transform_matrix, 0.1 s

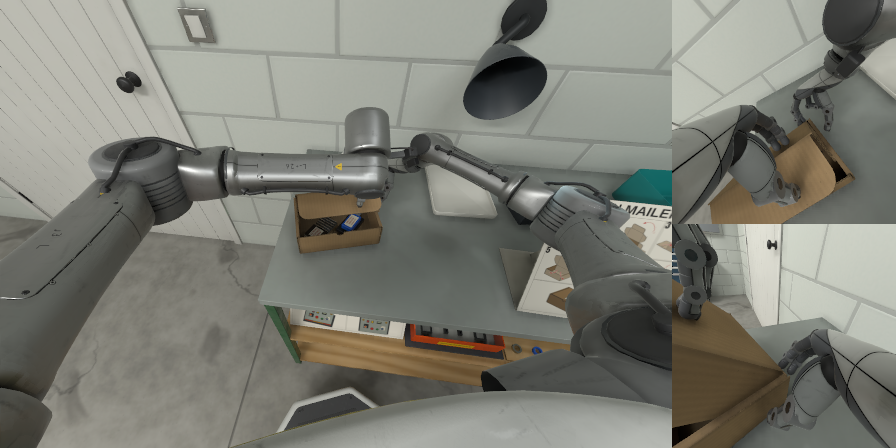R 687 -259 847, -25 43 -87, 87 50 0, 59, tips 12 13 134, 26 89 135, 7 89 135, -11 43 71. L 588 -184 969, -11 1 -99, -99 9 11, 59, tips 13 -14 134, 26 -89 135, 7 -88 135, -11 -43 71. Base. Head -13 51. Camera 131 -20 1442, 61 -14 -78, -23 -97 0
right matrix: -0.436 0.866 -0.247 0.687 0.751 0.501 0.430 -0.259 0.496 0.002 -0.868 0.847; gripper: 0.059; thumb: 0.012 0.013 0.134; index: 0.026 0.089 0.135; middle: 0.007 0.089 0.135; ring: -0.011 0.043 0.071
left matrix: -0.086 -0.990 -0.114 0.588 -0.996 0.086 0.012 -0.184 -0.002 0.115 -0.993 0.969; gripper: 0.059; thumb: 0.013 -0.014 0.134; index: 0.026 -0.089 0.135; middle: 0.007 -0.088 0.135; ring: -0.011 -0.043 0.071
base: 0.000 0.000 0.000
head: -0.228 0.890

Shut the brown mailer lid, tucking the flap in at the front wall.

right matrix: -0.436 0.865 -0.249 0.682 0.749 0.502 0.431 -0.256 0.498 0.002 -0.867 0.844; gripper: 0.060; ring: -0.011 0.044 0.071
left matrix: -0.086 -0.996 -0.013 0.587 -0.996 0.086 0.002 -0.184 -0.001 0.013 -1.000 0.960; thumb: 0.013 -0.014 0.135; ring: -0.011 -0.044 0.071
